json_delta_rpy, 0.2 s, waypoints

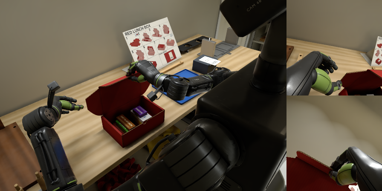R 513 -16 1050, 83 13 -55, 55 -1 83, 0, tips 15 40 124, 20 53 126, 5 53 125, -13 53 123, -27 52 109. L 566 209 993, 9 -83 -55, -99 -11 1, 30, tips 15 -25 125, 21 -69 126, 4 -69 126, -12 -70 121, -27 -72 109. Base. Camera -85 441 1482, 61 -54 -58, -67 -74 -3

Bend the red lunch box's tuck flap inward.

{"right": {"position": {"x": -0.1, "y": -0.5, "z": -36.0}, "rotation": {"roll": -0.2, "pitch": -13.8, "yaw": -0.2}, "thumb": {"thumb_x": 2.0, "thumb_y": 20.3, "thumb_z": -8.5}, "index": {"index_x": -0.4, "index_y": -13.0, "index_z": -5.1}, "middle": {"middle_x": 0.1, "middle_y": -5.3, "middle_z": -2.3}, "ring": {"ring_x": 1.0, "ring_y": -4.9, "ring_z": -2.2}, "little": {"little_x": 0.5, "little_y": -0.9, "little_z": -0.3}}, "left": {"position": {"x": 0.7, "y": 0.0, "z": -0.3}, "rotation": {"roll": 0.0, "pitch": 0.1, "yaw": 0.0}, "grip": 0.30, "thumb": {"thumb_x": 0.1, "thumb_y": 0.3, "thumb_z": 0.1}, "index": {"index_x": 0.0, "index_y": -0.2, "index_z": 0.0}, "middle": {"middle_x": 0.0, "middle_y": 0.4, "middle_z": -0.9}, "ring": {"ring_x": 0.0, "ring_y": 0.1, "ring_z": 0.0}, "little": {"little_x": -0.1, "little_y": 0.2, "little_z": 0.0}}, "base": {"forward": 0.1, "left": -0.3, "turn_left": 0.0}}
